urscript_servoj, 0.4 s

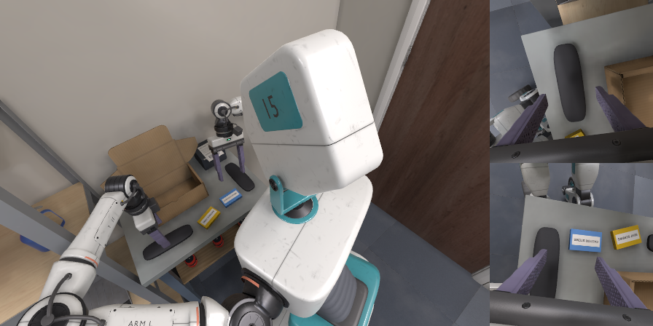R joints 106 44 -96 100 -58 87 -104, 407 -134 81, -21 28 -94, 37 91 19, 88. L joints 122 39 -114 100 -66 84 -59, 459 193 76, 0 0 -100, 92 -39 0, 88. Torso joints 210. Base. Camera -46 258 762, 47 -50 -73, -80 -58 -12
servoj([1.8558, 0.7688, -1.6672, 1.7452, -1.0110, 1.5228, -1.8118]) # right
rq_move(80) # right
servoj([2.1240, 0.6874, -1.9891, 1.7374, -1.1605, 1.4650, -1.0339]) # left
rq_move(80) # left
set_torso([0.210])
set_base([0.000, 0.000, 0.0000])

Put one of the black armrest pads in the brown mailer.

servoj([1.9178, 0.7239, -1.7318, 1.6941, -1.1366, 1.6590, -1.8502]) # right
set_base([0.000, 0.000, -0.0001])
